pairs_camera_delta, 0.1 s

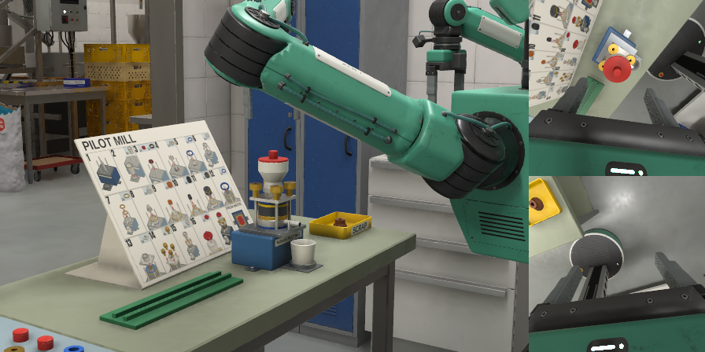R 440 -184 1856, 1 99 17, 69 -13 71, 110. L 16 -124 1509, 1 98 18, 98 3 -20, 86. Camera 440, 0 -99 -17

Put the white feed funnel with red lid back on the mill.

R: position x=+0 y=+0 z=+0 | L: position x=+0 y=-18 z=-3 rotation rx=-0.4 ry=-0.1 rz=+0.3
